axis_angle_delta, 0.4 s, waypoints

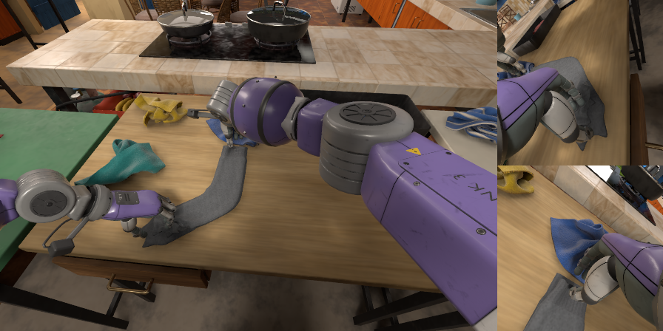R 676 54 846, -3 1 -100, 100 -9 -3, 22, tips 15 28 124, 21 65 125, 4 66 125, -13 66 122. L 394 219 824, 0 0 -100, -48 88 0, 40, tips 15 -19 125, 21 -74 125, 4 -74 125, -13 -75 122. Base. Head 0 49. Camera 167 0 1305, 66 0 -75, 0 -100 0

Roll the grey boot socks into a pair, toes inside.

right position: -0.7 -0.4 3.5; rotation: 0.07 0.99 -0.15 0.2; gripper: 2.3; thumb: 0.0 0.0 0.0; index: 0.0 0.1 0.0; middle: 0.0 0.0 0.0; ring: 0.0 0.0 0.0
left position: 0.0 0.0 0.9; gripper: 4.0; thumb: 0.0 0.0 0.0; index: 0.0 0.0 0.0; ring: 0.0 0.0 0.0
base: 0.0 0.0 0.0
